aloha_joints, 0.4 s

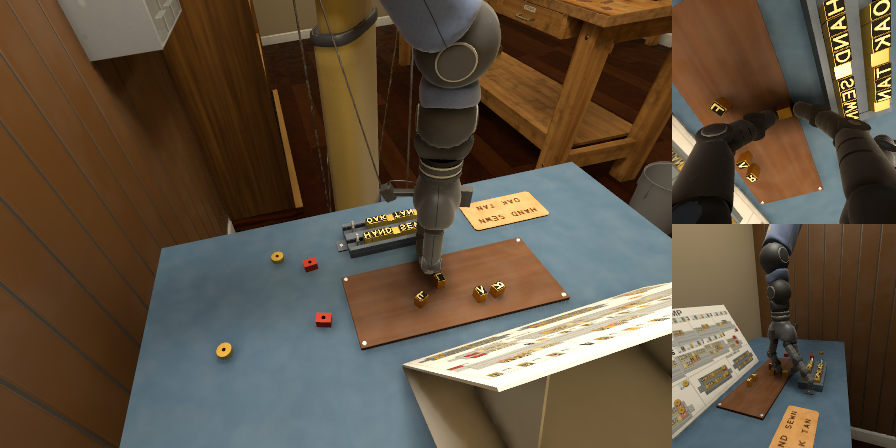R joints 0 101 -60 112 -30 -8 0, 296 -732 36, 0 0 -100, -18 98 0, 73, tips 0 -22 176, 15 21 178, -15 125 156. Torso joints 885. Base. Camera 353 -1179 528, -34 65 -68, 92 38 -10
[0.007, 1.765, -1.040, 1.952, -0.532, -0.138, 0.008, 0.48, 0.000, -0.022, 0.176, 0.015, 0.021, 0.178, -0.015, 0.125, 0.156, 0.885, 0.000, 0.000, 0.000]

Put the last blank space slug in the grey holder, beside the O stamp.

[0.006, 1.765, -1.041, 1.953, -0.531, -0.140, 0.008, 0.42, 0.000, -0.016, 0.176, 0.015, 0.014, 0.178, -0.015, 0.127, 0.155, 0.885, 0.000, 0.000, 0.000]
